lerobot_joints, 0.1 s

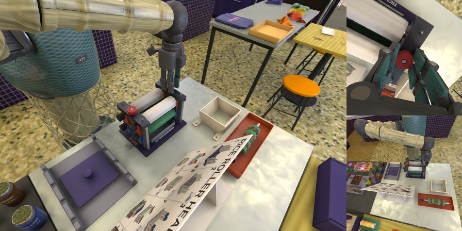R joints 121 24 68 108 -65 -75 75, 649 44 1034, 1 0 -100, 1 100 0, 28. Torso joints 582. Base. Camera 914 -418 1432, -32 60 -73, 86 51 5
{"j1.pos": 121.4, "j2.pos": 23.7, "j3.pos": 68.4, "j4.pos": 107.7, "j5.pos": -64.7, "j6.pos": -74.7, "j7.pos": 75.5, "grip.pos": 25, "t1.pos": 581.9, "forward.pos": 0.0, "left.pos": 0.0, "turn_left.pos": 0.0}

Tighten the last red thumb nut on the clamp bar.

{"j1.pos": 124.5, "j2.pos": 22.4, "j3.pos": 64.7, "j4.pos": 107.5, "j5.pos": -61.8, "j6.pos": -71.9, "j7.pos": 101.7, "grip.pos": 0, "t1.pos": 582.0, "forward.pos": 0.0, "left.pos": 0.0, "turn_left.pos": 0.0}
